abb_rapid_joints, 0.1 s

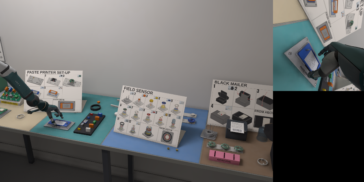R joints -63 86 67 -18 -39, 377 599 840, 45 4 -89, -6 100 1, 48, tips 16 3 124, 15 89 125, 6 43 73. Torso joints 858. Base. Camera 1438 -752 1835, -32 84 -43, 94 35 -1
MoveAbsJ [-62.9,85.6,67.0,-17.6,-39.4], vmax, fine, tool0;
g_MoveTo 48.2;
Set_thumb [15.6,2.7,124.2];
Set_index [14.8,88.6,125.4];
Set_middle [6.2,43.1,73.2];
Set_torso [857.9];
Set_base [0.0,0.0,0.0];

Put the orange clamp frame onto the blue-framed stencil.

MoveAbsJ [-62.8,79.2,73.1,-17.3,-39.4], vmax, fine, tool0;
g_MoveTo 46.2;
Set_thumb [15.7,4.2,124.2];
Set_index [14.7,88.3,125.4];
Set_middle [6.2,43.2,73.4];
